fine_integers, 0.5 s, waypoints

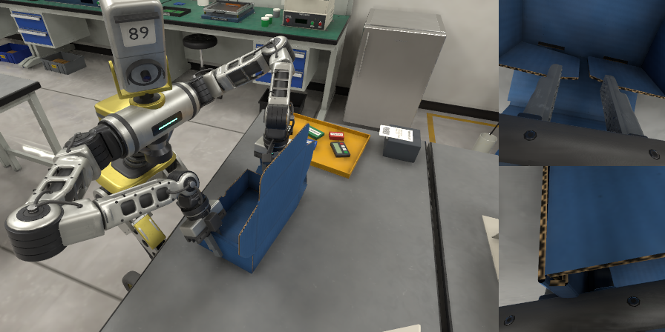R 422 -160 25, 47 2 -89, -4 100 0, 11. L 424 99 86, 1 0 -100, -100 -4 -1, 41. Base. Camera 752 -517 702, -43 64 -64, 83 56 1
42200,-15974,2510,-560,26570,81,1111,42383,9934,8568,-22604,21725,-179,4121,0,0,0

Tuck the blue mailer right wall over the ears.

42336,-16408,803,-1006,26427,-1167,3402,42336,9977,8066,-22626,21754,-32,4163,1,11,3
